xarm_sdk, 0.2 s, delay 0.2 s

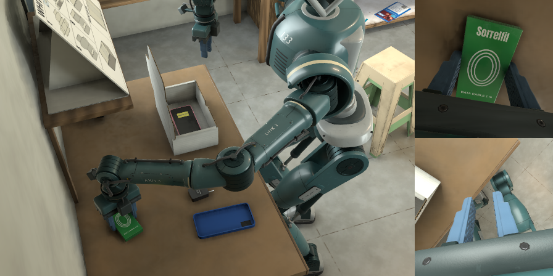R 349 -149 128, -1 0 -100, -34 -94 1, 24. L 566 434 12, 0 1 -100, -79 -62 -1, 55. Base. Camera 290 1208 1184, 3 -67 -74, -100 -2 -3
right.set_servo_cartesian([349.5, -149.5, 127.6, 179.6, 0.4, -20.1])
right.set_gripper_position(187)
left.set_servo_cartesian([566.1, 434.4, 12.4, -179.5, 0.2, -51.8])
left.set_gripper_position(425)
base.move(0.0, 0.0, 0.0)

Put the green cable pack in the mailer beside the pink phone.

left.set_servo_cartesian([566.3, 434.4, 38.4, -179.5, 0.1, -51.8])
left.set_gripper_position(392)
